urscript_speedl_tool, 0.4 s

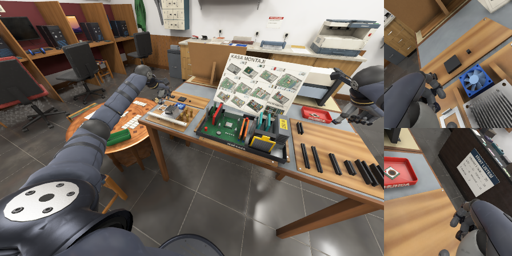R 613 342 394, 0 100 0, 99 0 14, 25, tips 17 19 106, 16 75 108, 6 44 74, -10 40 66, -21 39 60. L -155 403 665, 0 100 0, -42 0 -91, 26, tips 16 -19 107, 16 -75 108, 7 -43 74, -10 -41 66, -22 -39 59. Base. Camera 1263, 0 68 73, 100 0 0

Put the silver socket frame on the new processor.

speedl(in_tool([0.000, 0.000, 0.000, 0.00, 0.00, 0.00]), a=5) # right
rq_move(188) # right
set_thumb([0.000, 0.000, 0.000]) # right
set_index([0.000, 0.000, 0.000]) # right
set_middle([0.000, 0.000, 0.000]) # right
set_ring([0.000, 0.000, 0.000]) # right
set_little([0.000, 0.000, 0.000]) # right
speedl(in_tool([-0.060, -0.001, 0.032, 0.00, 0.00, 0.00]), a=5) # left
rq_move(186) # left
set_thumb([0.000, 0.000, 0.000]) # left
set_index([0.000, 0.000, 0.000]) # left
set_middle([0.000, 0.000, 0.000]) # left
set_ring([0.000, 0.000, 0.000]) # left
set_little([0.000, 0.000, 0.000]) # left
set_base([0.000, 0.000, 0.000])
